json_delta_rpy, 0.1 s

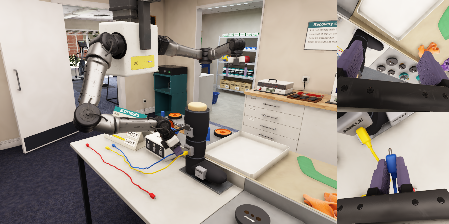R 400 -136 1002, 29 39 -87, 81 -58 1, 16. L 509 371 1334, 8 -5 -100, 97 24 7, 94. Base. Camera 890 -985 1517, -52 80 -30, 84 54 0

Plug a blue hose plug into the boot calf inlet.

{"right": {"position": {"x": -5.8, "y": 6.9, "z": 12.9}, "rotation": {"roll": -0.2, "pitch": 0.1, "yaw": 3.8}, "grip": 0.00}}
